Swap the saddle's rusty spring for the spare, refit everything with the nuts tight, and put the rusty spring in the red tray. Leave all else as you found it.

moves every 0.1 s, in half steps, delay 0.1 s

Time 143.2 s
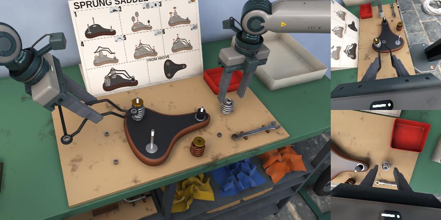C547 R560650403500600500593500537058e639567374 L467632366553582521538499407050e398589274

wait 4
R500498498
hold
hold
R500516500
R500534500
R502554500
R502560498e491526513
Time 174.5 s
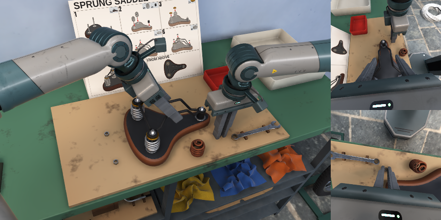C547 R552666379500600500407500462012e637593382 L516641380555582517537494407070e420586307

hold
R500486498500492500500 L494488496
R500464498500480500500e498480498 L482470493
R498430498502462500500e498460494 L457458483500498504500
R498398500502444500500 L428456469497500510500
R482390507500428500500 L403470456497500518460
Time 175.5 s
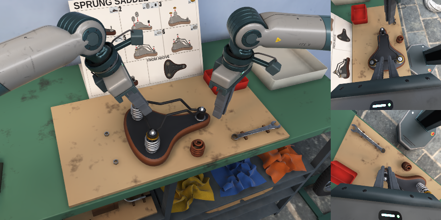C547 R546645383500600500442499419012e631583382 L495635372544589515538497408011e412580296

R450500531502464500500 L481592489492502530500e520504529
R471500518502478502500 L498580496494500524500
R486498507 L506562498497500516500
L506544498
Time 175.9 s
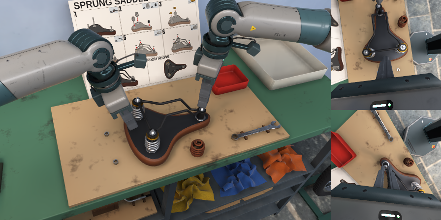C547 R537644389501600499465500406012e621584384 L489650370528596510538499407000e415580299

L506532498500500504500
L504522500
hold
hold
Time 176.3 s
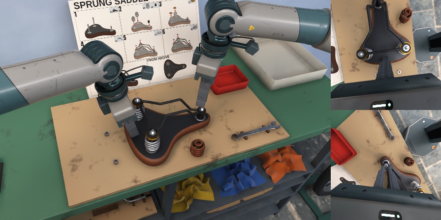C547 R536643390500600500466500406012e620584384 L490657370524597510538500408000e416582301

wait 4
R502500500
hold
hold
R506504496
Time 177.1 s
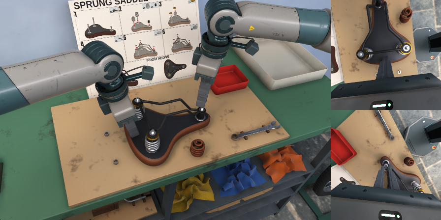C547 R536644390500600500466500406012e620584384 L490657370524597510538500408000e416582302

R512510495
R512512495
R506512498
R502512498
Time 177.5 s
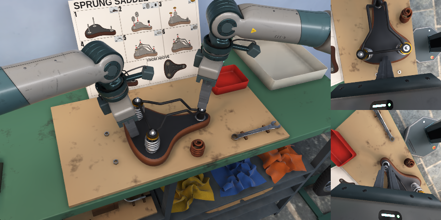C547 R537645389500600500466500406012e622585384 L490657370523597510538500408000e416582302

R500512498e496504502
R500512498e500500500
R500512500e500500500
Re498506502
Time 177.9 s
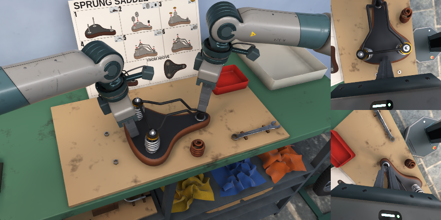C547 R537647389500600500466500406012e622585384 L490657370523597510538500408000e416582302

hold
hold
hold
hold
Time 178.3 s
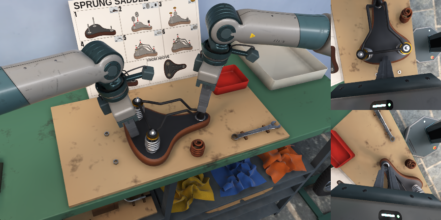C547 R537648389500600500466500406012e622586384 L490657370523597510538500408000e416582302

R502502500500546500500
R502502500500590500500
R502502500500624500500e498484496
R502502500500634500500
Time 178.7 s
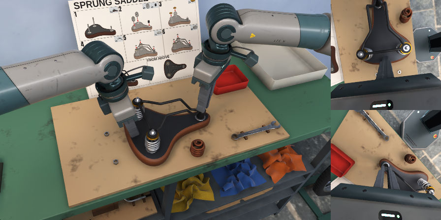C547 R537648389500600500439500421012e622585384 L490657370524597510538500408000e416582302

R502502500500638500500
R502502500500638500500e496480496
R502502500500638500500
R502502500500638500500
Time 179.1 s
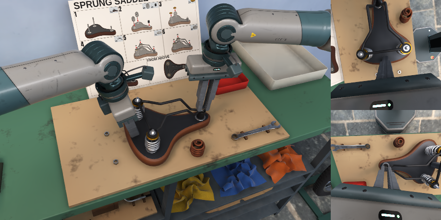C547 R537648389500600500401500490012e622582383 L490657370524597510538500408000e416582302

R502502500500638500500e494478494
R502502500500638500500
R502502500500638500500
R502502500500638500500e492476493
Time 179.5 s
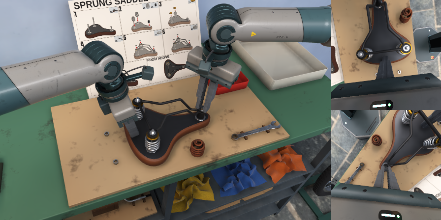C547 R537648389500600500424500565012e622577382 L490657370524597510538500408000e416582302

R502500500500636500500
R502500500500636500500
R502500500500636500500
R502500500500636500500e491472491
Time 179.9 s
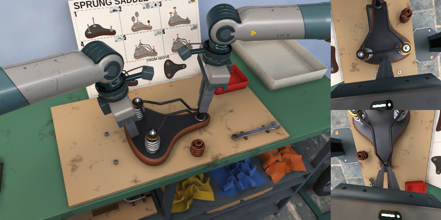C547 R537648389500600500496500600012e622573381 L490657370524597510538500408000e416582302

R502500498500636500500
R502500498500636500500
R502500498500638500500e489470489
R502500498500636500500
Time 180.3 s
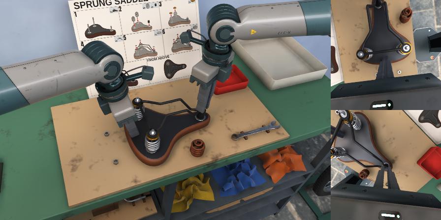C547 R537648389500600500570500572012e621568379 L490657370524597510538500408000e416582302

R502500498500636500500
R502500498500636500500e485468487
R502500498498636500500
R500500498498636500500
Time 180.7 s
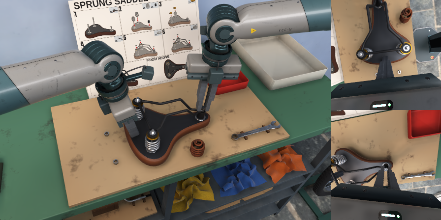C547 R537648389500600500600500498012e620563377 L490657370524597510538500408000e416582302

R500500500500636500500e481464483
R502500500500630500500
R502500500500592500500
hold
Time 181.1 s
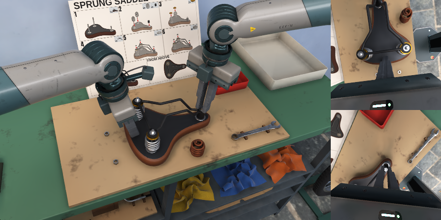C547 R537648389500600500569500428012e618556374 L490657370524597510538500408000e416582302

R502500500500516500500
hold
hold
hold
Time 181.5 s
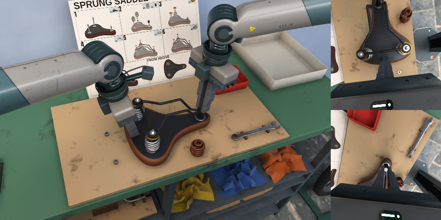C547 R537648389500600500559500419012e617554373 L490657370524597510538500408000e416582302

R502500500500500500510
R502500498500500500508
hold
R500498498
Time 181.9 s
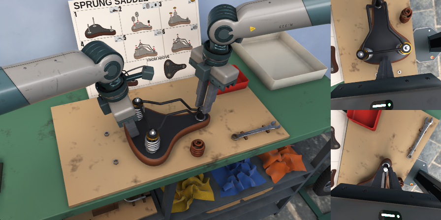C547 R538649389500600500559500419020e617554373 L490657370524597510538500408000e416582302

R500498500500476500500
R500498500500432500500
R500498498500394500500
R500498498500374500500e507536518
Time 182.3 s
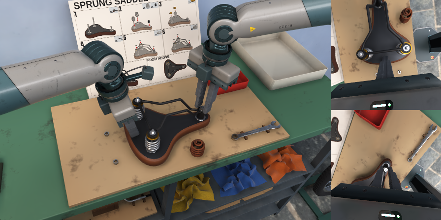C547 R538649389500600500576500435020e618556373 L490657370524597510538500408000e416582302

R500500498500368500500
R500498500500366500500
R502500498500366500500
R502498500500366500500e505534514
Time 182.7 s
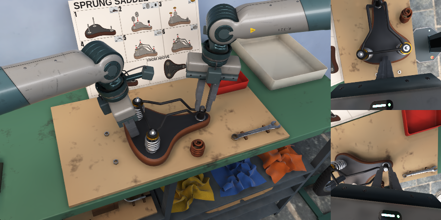C547 R537648389500600500600500507020e619562376 L490657370524597510538500408000e416582302

R500500498500366500500
R500498498500364500500
R500498498500364500500e503532512
R502498500500366500500
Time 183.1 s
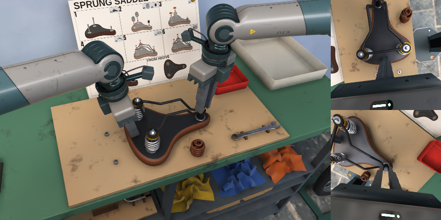C547 R537648389500600500564500577020e621568379 L490657370524597510538500408000e416582302

R502500500500366500500
R500500498500366500500e503528510
R500500498500366500500
R500498498500366500500
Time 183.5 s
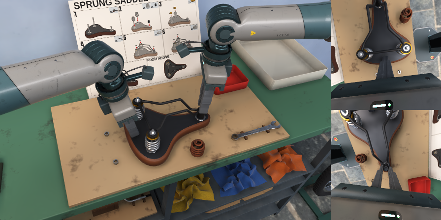C547 R538648389500600500488500599020e622573381 L490657370524597510538500408000e416582302

R500498498500366500500
R502498500500364500500e499526508
R500500498500364500500
R500500498500366500500
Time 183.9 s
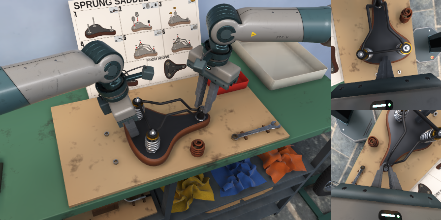C547 R538648389500600500420500560020e622577382 L490657370524597510538500408000e416582302

R500500498500366500500e495526508
R500498500500366500500
R502498500500366498500
R500498498500366500500e496520506
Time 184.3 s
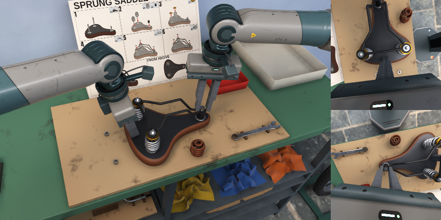C547 R537648389499600500401499484020e623581383 L490657370524597510538500408000e416582302

R502500498500366500500
R500498498500364500500
R500498500500388500500
R500498498500432500500
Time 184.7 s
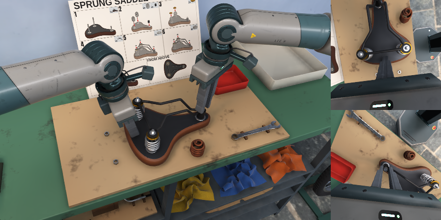C547 R538648389500600500442500418020e623585384 L490657370524597510538500408000e416582302

hold
hold
R502500500502498500480
hold
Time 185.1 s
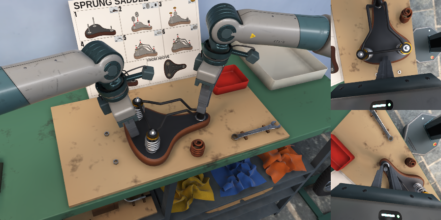C547 R537648389500600500460499408020e622587384 L490657370524597510538500408000e416582302

hold
hold
R500500500500526500500e498490498
R500500500500568500500
R500500500500606500500
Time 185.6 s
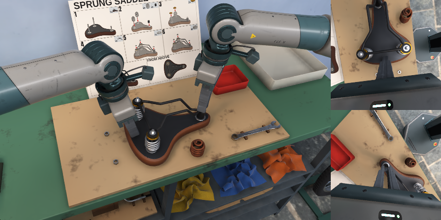C547 R537648389499600500458500409012e623586384 L490657370524597510538500408000e416582302

R500500500500626500500
R500500500500632500500e496480496
R500500500500634500500
R500500500500634500500
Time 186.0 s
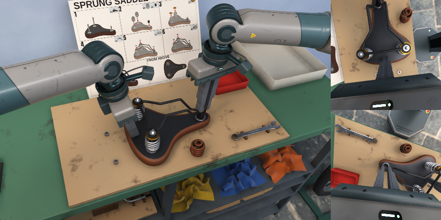C547 R537648389500600500410500456012e623583384 L490657370524597510538500408000e416582302

R502500498500636500500e496482496
R502500498500636500500
R502500498500634500500e494476494
R502500498500634500500
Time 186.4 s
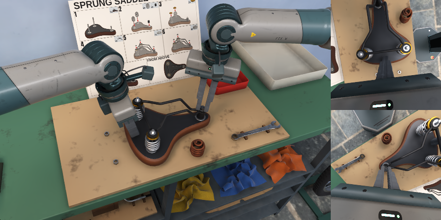C547 R537648389500600500406500535012e622579383 L490657370524597510538500408000e416582302

R500500498500634500500
R500500498500634500500e494476494
R502500498500634500500
R502500498500634500500
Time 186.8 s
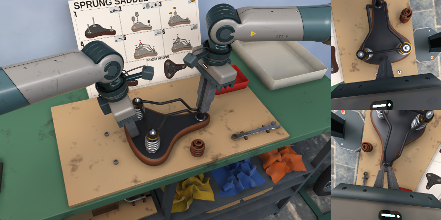C547 R537648389500600500460500592012e622575381 L490657370524597510538500408000e416582302

R502500498500636500500e493474492
R502500498500636500500
R502500498500636500500
R500500498500634500500e491472489
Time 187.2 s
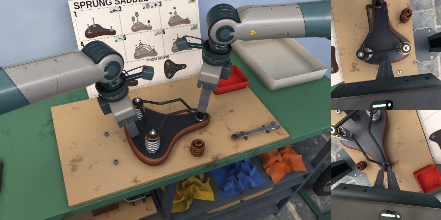C547 R537648389500600500539500592012e621570380 L490657370524597510538500408000e416582302

R500500498500634500500
R500500498500634500500
R500500498500634500500e489468487
R502500498500634500500
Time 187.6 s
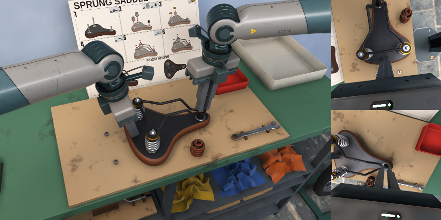C547 R537648389500600500593500536012e620565378 L490657370524597510538500408000e416582302

R500500498500634500500
R500500498500634500500
R500500498500634500500e481464483
R500500498500612500500
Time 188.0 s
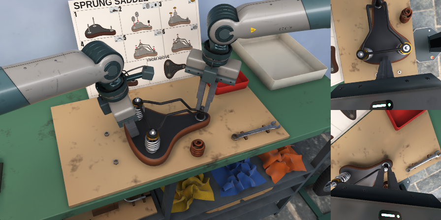C547 R537648389500600500591500458012e619559375 L490657370524597510538500408000e416582302

R500500498500568500500
hold
hold
hold
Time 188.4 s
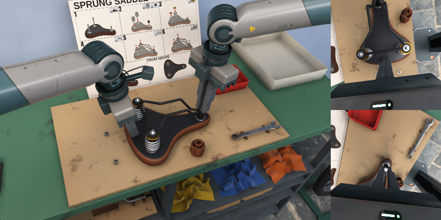C547 R538648389500600500560500420012e617555373 L490657370524597510538500408000e416582302

hold
R500500498500500500510
R500500498500500500508
hold
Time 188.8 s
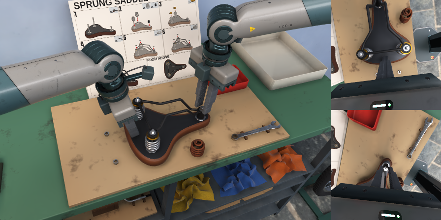C547 R537649389500600500560500420021e617555373 L490657370524597510538500408000e416582302

R502498500
R502498500500476500500
R502498500500434500500
R500498500500396500500
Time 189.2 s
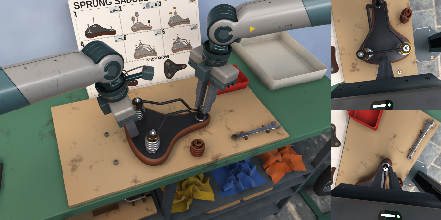C547 R538649389500600500565500424020e617555373 L490657370524597510538500408000e416582302

R500500498500374500500
R500500498500368500500e507538518
R502500498500366500500
R502498500500366500500
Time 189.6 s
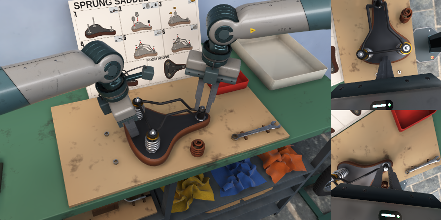C547 R537649389500600500599500487020e619561376 L490657370524597510538500408000e416582302

R500500498500364500500
R500498500500364500500e503532514
R500500498500366500500
R502498498500366500500
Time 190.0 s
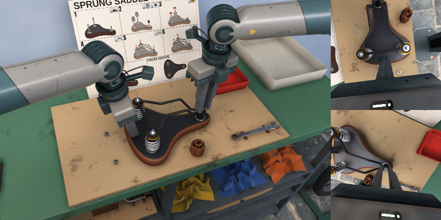C547 R537649389500600500578500563020e621567379 L490657370524597510538500408000e416582302

R500500498500366500500
R500498500500366500500e499530510
R500500500500366500500
R502500498500366500500
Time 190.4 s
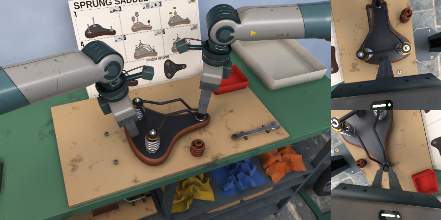C547 R537649389500600500509500600020e622572380 L490657370524597510538500408000e416582302

R500500498500366500500e497528510
R502498498500366500500
R500498498500364500500
R500498498500364500500e497524508
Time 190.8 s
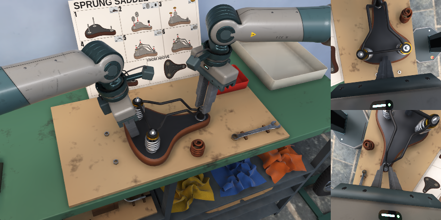C547 R538648389500600500427500568020e622578382 L490657370524597510538500408000e416582302

R500500500500366500500
R500500500500366500500
R500500498500366500500e496522506
R502500498500366500500
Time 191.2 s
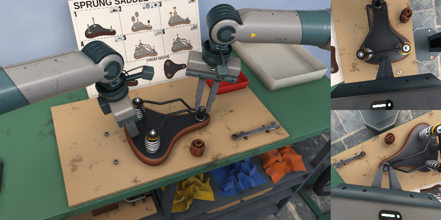C547 R537649389500600500400500505020e623581383 L490657370524597510538500408000e416582302

R500498498500366500500
R502498498500364500500
R500498500502364500500e492520505
R500498500502390500500
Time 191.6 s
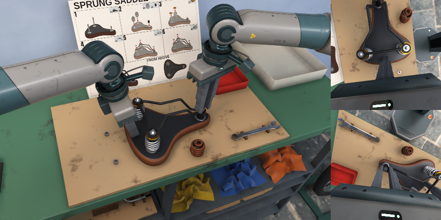C547 R537649389499600500428499431020e623585384 L490657370524597510538500408000e416582302

R500500498500432500500
hold
hold
R500498498500500500480
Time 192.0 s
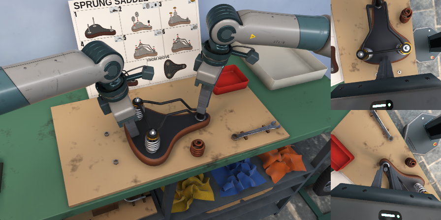C547 R537649389500600499460499408020e622587384 L490657370524597510538500408000e416582302

hold
hold
hold
R500498498502524500500
